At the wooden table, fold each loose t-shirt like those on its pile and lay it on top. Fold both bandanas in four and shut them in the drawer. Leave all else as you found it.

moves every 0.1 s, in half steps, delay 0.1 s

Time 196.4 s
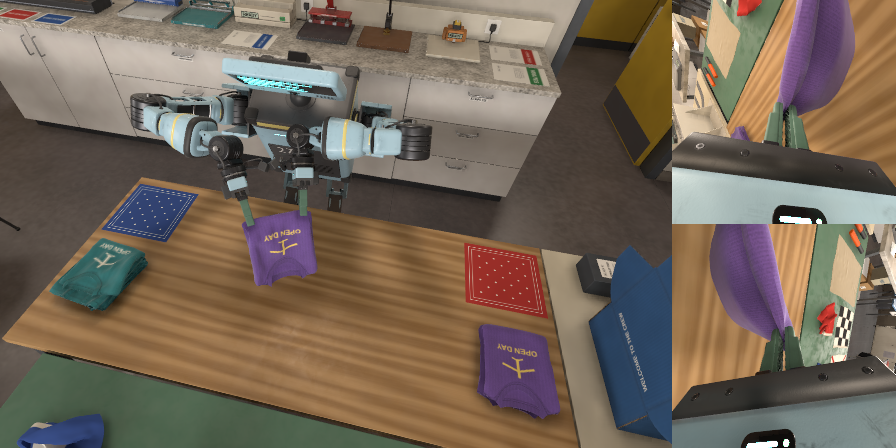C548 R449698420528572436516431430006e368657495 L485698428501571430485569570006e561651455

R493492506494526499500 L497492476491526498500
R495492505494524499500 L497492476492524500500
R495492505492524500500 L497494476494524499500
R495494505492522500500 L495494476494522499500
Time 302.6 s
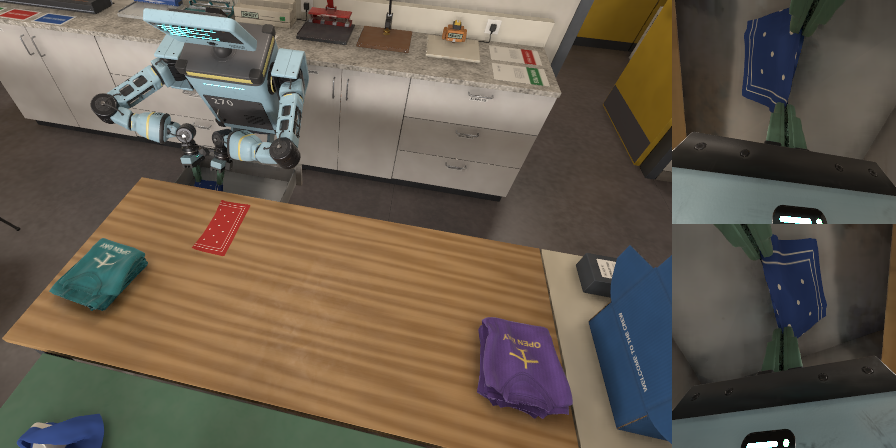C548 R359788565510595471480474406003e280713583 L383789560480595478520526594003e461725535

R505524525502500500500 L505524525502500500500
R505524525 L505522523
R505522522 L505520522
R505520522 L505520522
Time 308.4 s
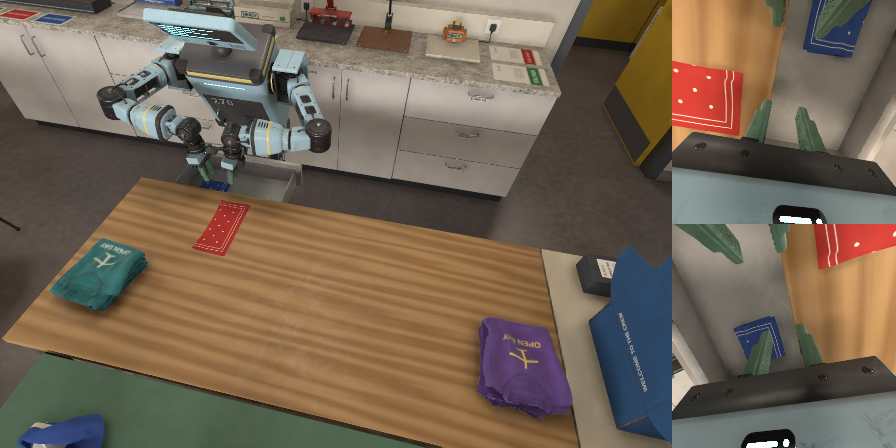C548 R385755531516599497480500402035e305692561 L409755526485599503521500598035e494702534

R522492422e549494479 L522492422
R520494422 L520496420
R516496423 L516498421
R512500424 L512498424e489492494
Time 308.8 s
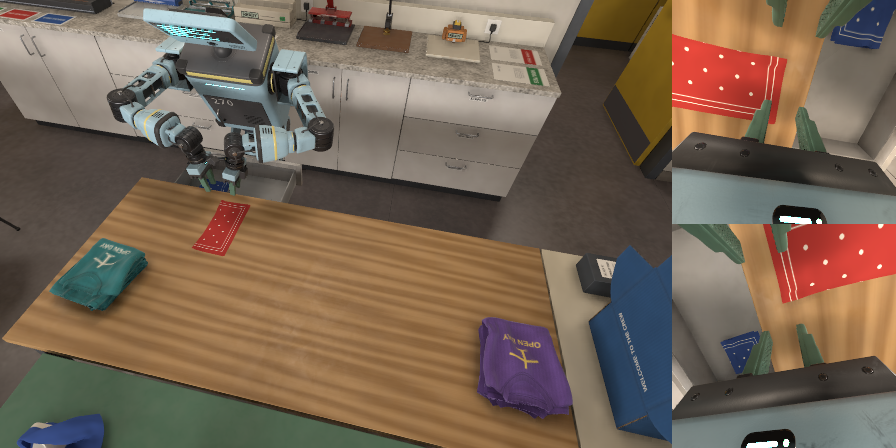C548 R389754514516599497480500402035e316692557 L414754509485599503521500598035e494701534

R511504428 L511502428e484492493
R510504432500500500500 L510504430500500500500e480496492
R509504437 L509506437
R509506439 L508506441
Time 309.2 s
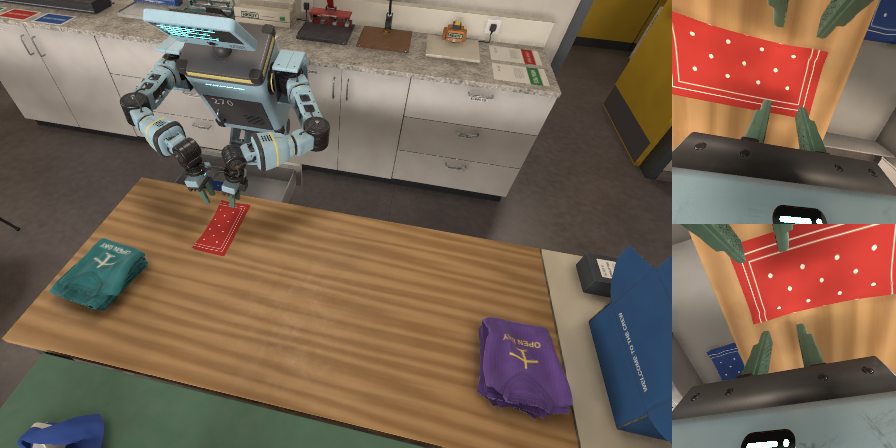C548 R392755498516599498480501402035e329694554 L416755493485599504521499598035e489700532

R508508443 L507506445
R508510449 L506510450
R505512456 L505512456
R503512465 L503510465
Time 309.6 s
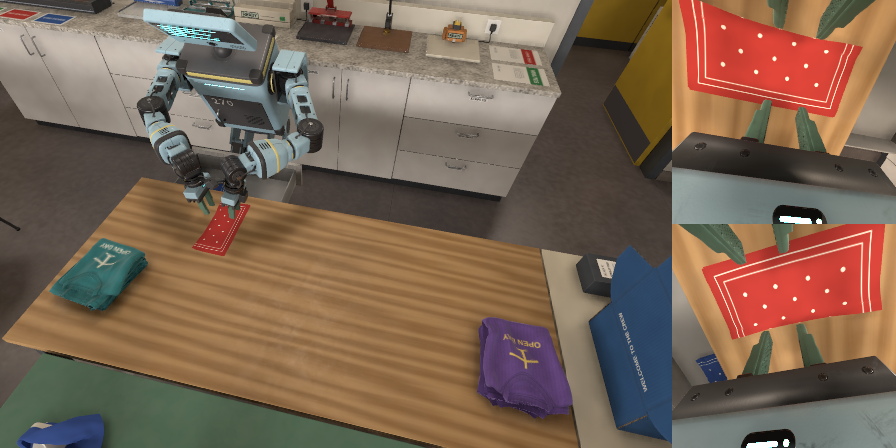C548 R393757487516599497480501402035e344696554 L418757482485599504521500598035e484701531

R502508479 L502506479
hold
hold
L500500500
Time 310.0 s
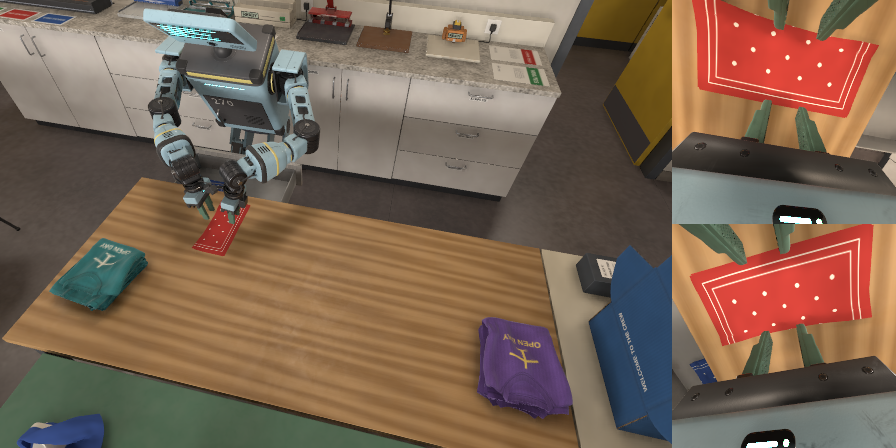C548 R394758484516599497480500402035e349697554 L418758479485599503521500598035e482701530

hold
R500504498500500498500 L500504498
R499506496499500496500 L499508496500498500500
R499510496499500494500 L497514497
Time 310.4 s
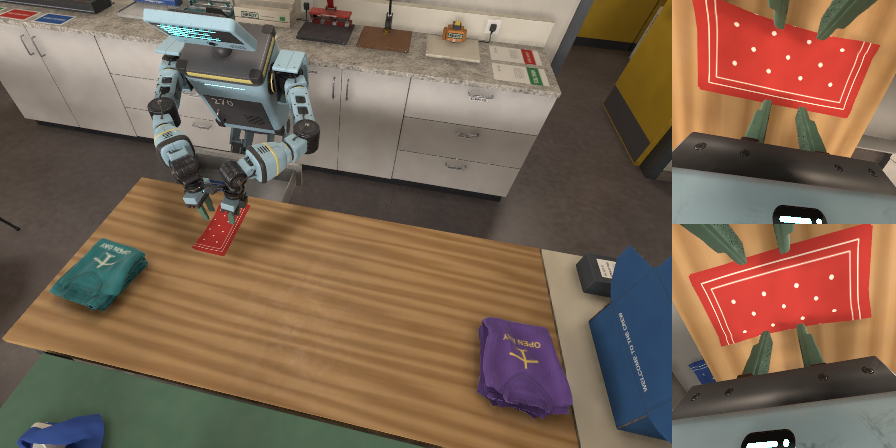C548 R394759484517598496480500402035e349698554 L418759479485599503520500598035e482701530

R501512496499500494500 L497516497
R501512496499498494500 L497516497500498498500
R503512495498498492500 L497516497
R501516496498500492500 L497518497
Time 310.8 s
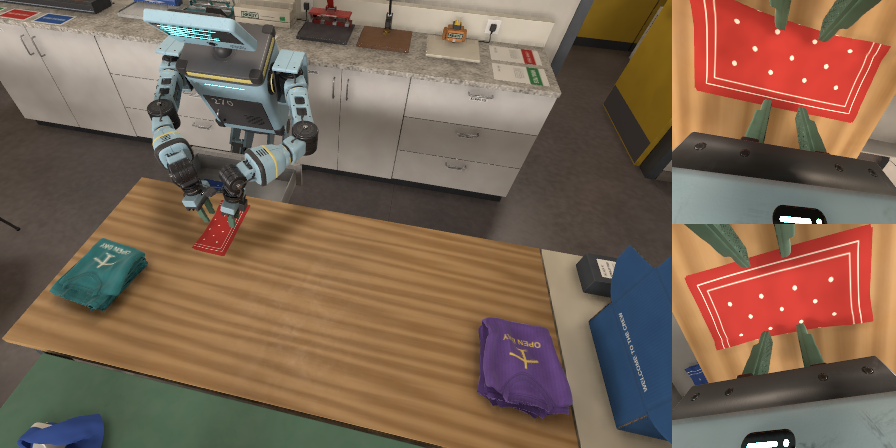C548 R394761483522597495480500402035e348700554 L417762478486599503519500598035e480703530

R501520494498498492500 L497520497
R501520494498498492500 L500520498
R502520498 L500518498
R500520500500500498500 L500516498
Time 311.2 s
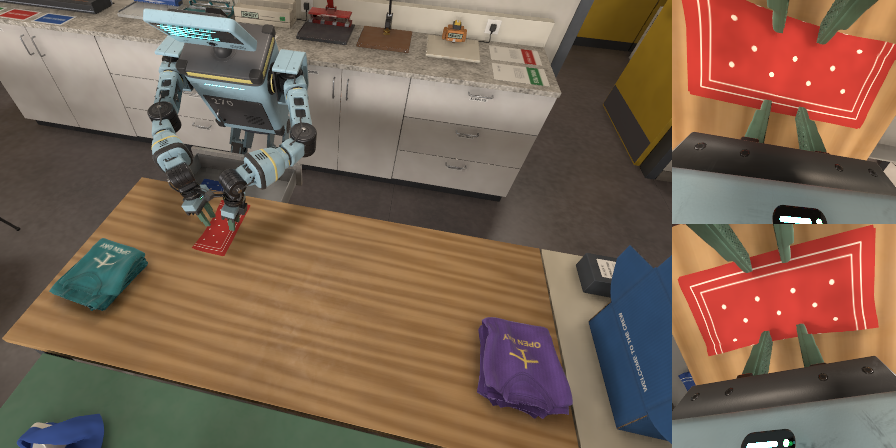C548 R394766482527596495481500402035e348703555 L417767478486599503519500598035e479705530

R500518500 L500516500
R500516498 L500514500e498498500
R500514500 L500510500
L500504500
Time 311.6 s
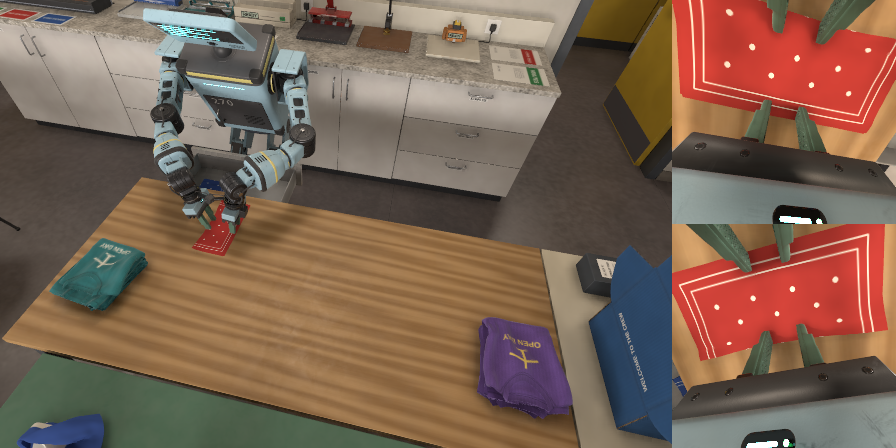C548 R394769482527596494481500402035e350704555 L417769477486599503519500598035e478705530

hold
hold
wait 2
R500506500500500500490 L500502500500500498490
R500506500500500500490 L500502500500500498490
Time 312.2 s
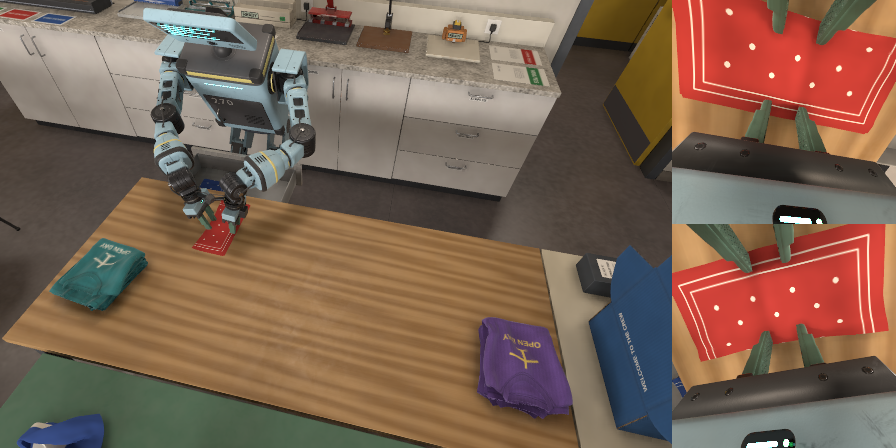C548 R394769482527596494481500402032e350704555 L417769478486599503519500598033e478705530

R498506500500500500490 L500502500500500500490
R498506500500500500490 L500502498500500502490
R498506500500500502490 L500502498500500500490
R500506500500500502493 L500502498500500500493
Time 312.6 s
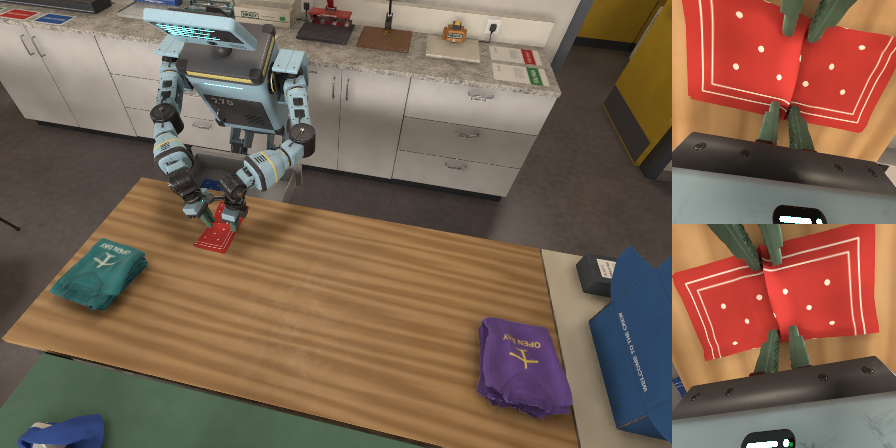C548 R394769482527596494481499402012e350704555 L417769478486599503519500598014e478705530

R500506498500500500494 L500502500500500500493
L500502500
R498506500500500500495 L500502498500500500495
hold
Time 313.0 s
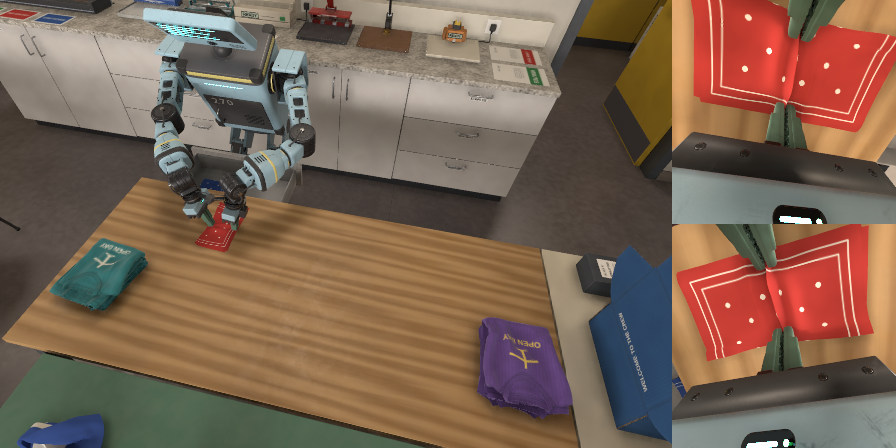C548 R394769482527596494481499402002e350704555 L417769478486599503519500598002e478706530

hold
L500502500
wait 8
R498494500 L500492500
R498484500 L500480500
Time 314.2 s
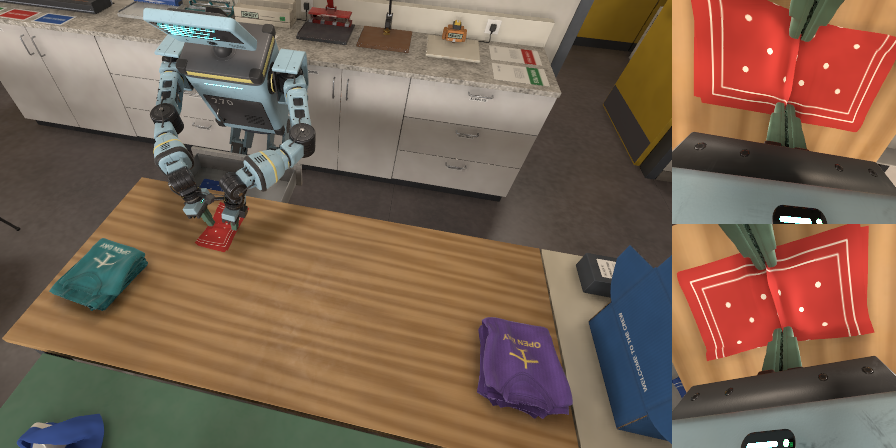C548 R394769482527596494481499402002e349704555 L417769478486599503519500598002e478705530

R500472498 L500470498
R500466500 L500466500
R500460500 L500460500
R500458500500502500500 L500458500
